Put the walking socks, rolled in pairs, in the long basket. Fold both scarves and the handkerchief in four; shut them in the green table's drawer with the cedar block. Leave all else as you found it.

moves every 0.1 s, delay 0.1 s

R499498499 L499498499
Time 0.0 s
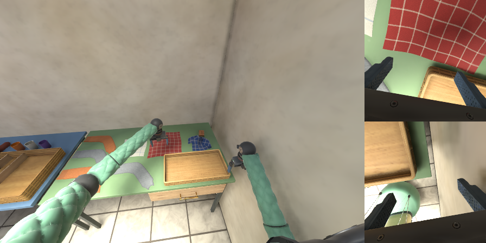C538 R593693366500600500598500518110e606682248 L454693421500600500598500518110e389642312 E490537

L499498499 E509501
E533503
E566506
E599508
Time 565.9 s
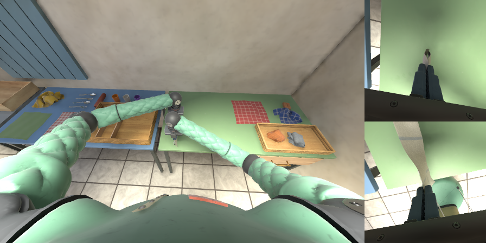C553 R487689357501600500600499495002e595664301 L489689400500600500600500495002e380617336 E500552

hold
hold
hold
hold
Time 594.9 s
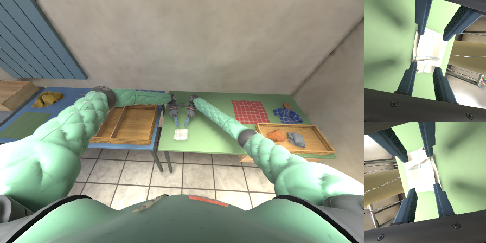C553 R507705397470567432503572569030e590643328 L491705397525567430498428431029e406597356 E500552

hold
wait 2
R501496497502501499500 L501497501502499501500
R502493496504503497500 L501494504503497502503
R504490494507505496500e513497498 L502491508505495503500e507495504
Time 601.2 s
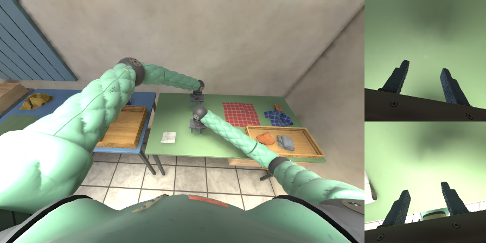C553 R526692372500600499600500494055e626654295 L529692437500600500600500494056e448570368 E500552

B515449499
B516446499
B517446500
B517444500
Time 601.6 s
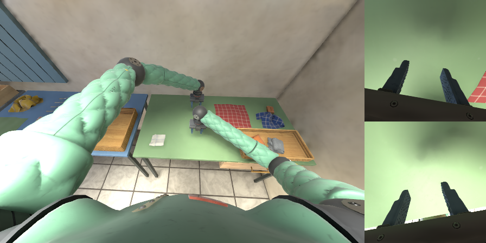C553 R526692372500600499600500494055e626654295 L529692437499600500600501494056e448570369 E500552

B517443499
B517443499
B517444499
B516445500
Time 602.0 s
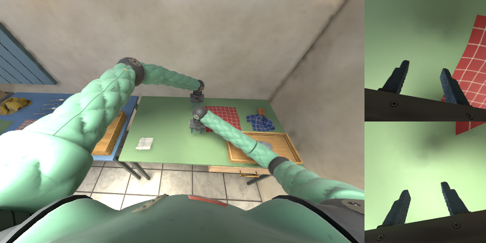C553 R526692372500600499600500494055e626654295 L529692437499600500600501494056e447570369 E500552

B516445499
B516447499
B515450500
B514454500
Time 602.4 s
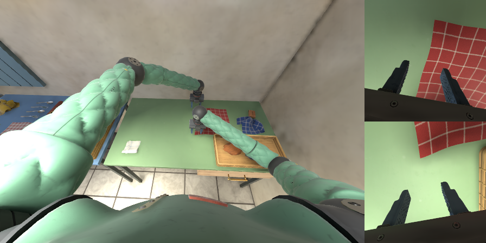C553 R525692372500600499600500494055e625655295 L528692437499600500600501494056e446570368 E500552

B514455499
B513458499
B511462500
B510466500
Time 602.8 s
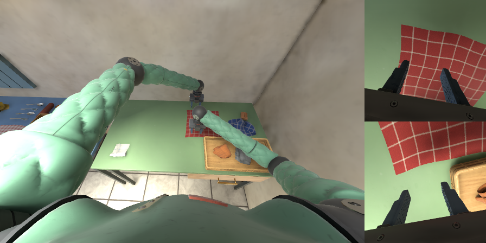C553 R525692372500600499600500495055e624655295 L528692437500600500600500494056e446570368 E500552

B509470500
B508475500
B506480500
B504485500
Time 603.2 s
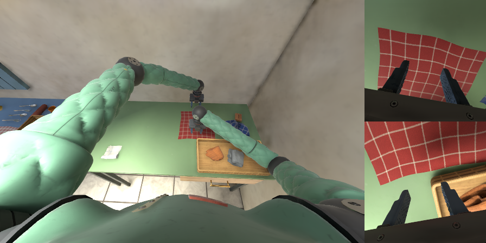C553 R525692372500600499600500494055e622655294 L528692437499600500600501494056e444570368 E500552

B503490500
B502495500
hold
hold
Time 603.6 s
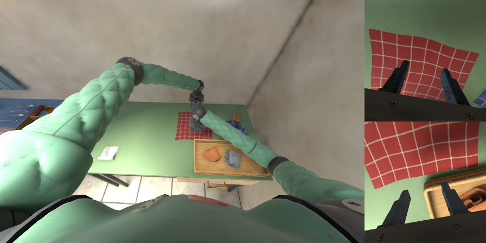C553 R525692372500600499600500495055e622655294 L528692437500600500600500494056e443570368 E500552

hold
hold
L500499498
R499501500 L499501499
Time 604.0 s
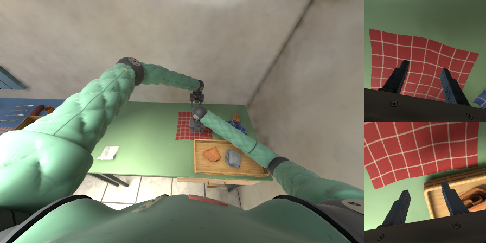C553 R526692372500600499600500494055e623655294 L529692437500600500600500494056e444570368 E500552

R498505501 L499504500
R497509503 L499508500
R497511504 L499511500
R497514504501501500500 L500514500500501500500
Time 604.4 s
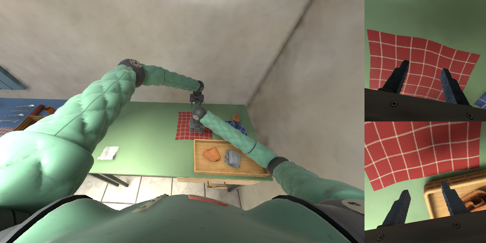C553 R525695373500600499600500494055e622655294 L528695438499600500600501494056e445573367 E500552

R497515503 L500514501
R498515503500501500500 L500515500
R498516503 L499516500501501499500
R498516501 L499515500e517522494
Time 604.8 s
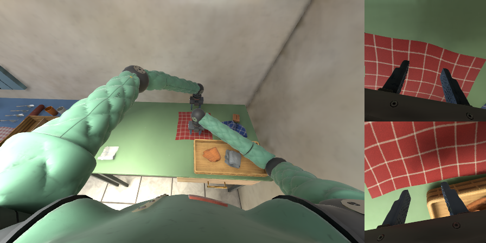C553 R524702375500600499600500493055e620657293 L529703438500600500600500493056e448580366 E500552

R499516500501501500500 L498515499
R499515500 L500515498
R499516499 L499516498
R499516499 L499515498
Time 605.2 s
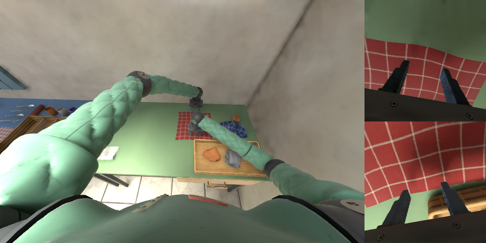C553 R524710376500600500600500492055e619659292 L529710439500600500600500493056e451586364 E500552

R499514499 L499513499
R499510499 L499509499
R499506499 L499506498
R499502499 L499501499
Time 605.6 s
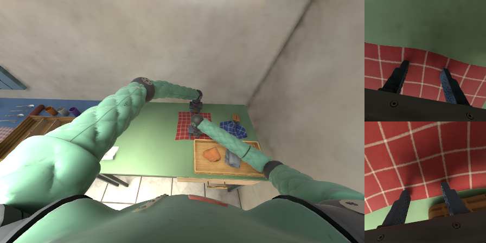C553 R524716376500600500600500492055e618660290 L529716438500600500600500493056e453590363 E500552

L499499499
hold
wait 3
L500497499
R500498499
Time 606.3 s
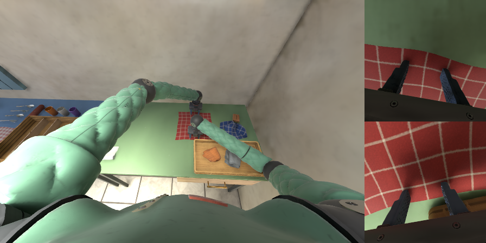C553 R524717376500600500600500492055e618660290 L529717438500600500600500493056e453591362 E500552

hold
hold
hold
R499499500
R499501500 L500499498
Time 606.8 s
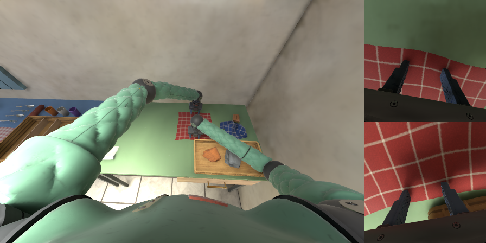C553 R524716376500600500600500492055e618660290 L529716439500600500600500493056e453591362 E500552

R499501499 L500501498
R500502498 L499501498
R500502499 L499501499
L499501499500500500497
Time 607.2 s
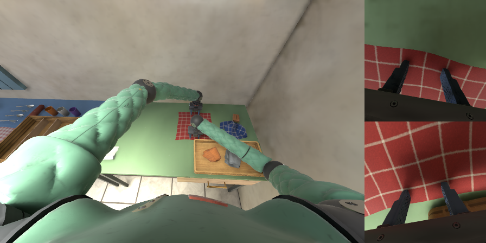C553 R524717376500600500600500492055e618660291 L529717439500600500600500493056e454592362 E500552

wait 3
L499502498
hold
hold
R499502499500500500492 L499501498500501500494
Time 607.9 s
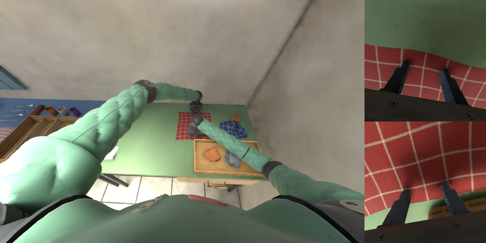C552 R524717377500600500600500492055e617660291 L529717439500600500600500493054e455592363 E500552

hold
R500501499 L499501498500500500500
hold
hold
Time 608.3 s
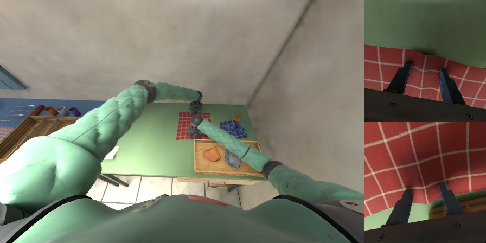C553 R524717376500600500600500492047e617660291 L529717439500600500600500492048e454592362 E500552

L499500498
R499501498500500500492 L499500498500500500492
hold
L499501498
R499502498
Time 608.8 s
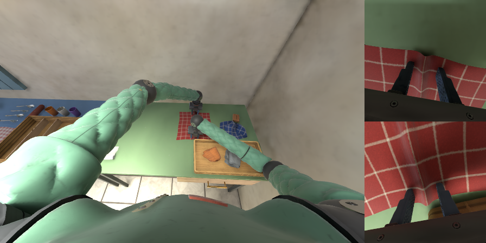C553 R524717376500600500600500492040e617660291 L529717439500600500600500493040e454592362 E500552

R499502498500500500492 L499500498500500500491
hold
R500501498 L500501498
hold
R499502498500500500492 L499501497500500500492
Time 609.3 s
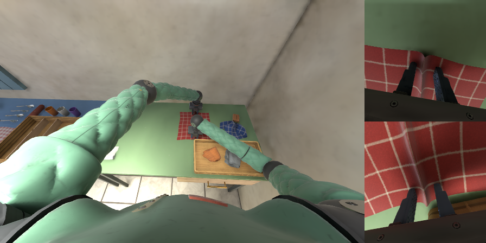C553 R524717376500600500600500492032e618660291 L529717439500600500600500493031e454592362 E500552

hold
hold
hold
R500501498500500500492 L499500498500500500492
L499501498
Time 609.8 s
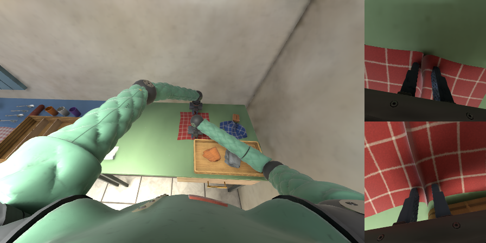C553 R524717376500600500600500492016e618660291 L529717439500600500600500493016e454592362 E500552

hold
R499502498
R499502498499500500492 L499501498500501500492
R499502498499500500492 L499501498500501500492
R499501499500500500495 L500501497500500500500
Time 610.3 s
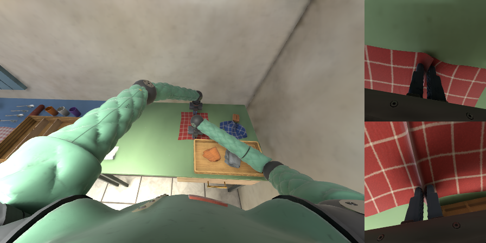C553 R524717376500600500600500492007e617660291 L529717439500600500600500492007e454592362 E500552

hold
hold
R500502499
hold
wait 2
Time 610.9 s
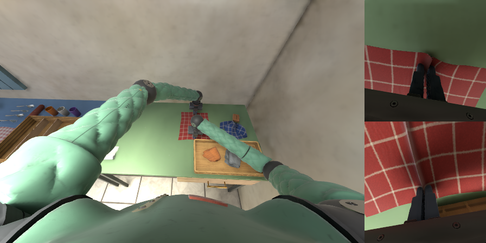C553 R524717376500600500600500492002e618660291 L529717439500600500600500493007e454592362 E500552

R499501499
hold
hold
R500502498
hold
hold
hold
R499501499
hold
hold
R500502499
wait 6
R499501499
hold
hold
R500502498
hold
hold
